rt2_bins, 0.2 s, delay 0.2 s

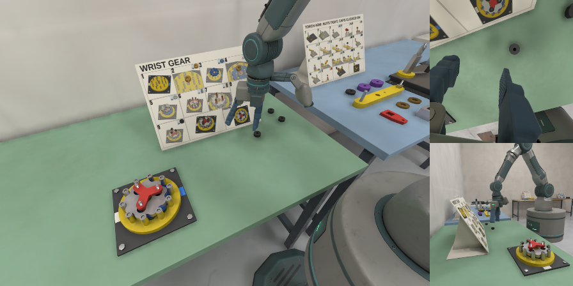R 490 -53 90, -1 0 -100, -79 -61 1, 74. Camera 175 368 499, 57 -45 -69, -65 -76 -4

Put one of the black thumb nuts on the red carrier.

0 127 118 112 127 127 122 45
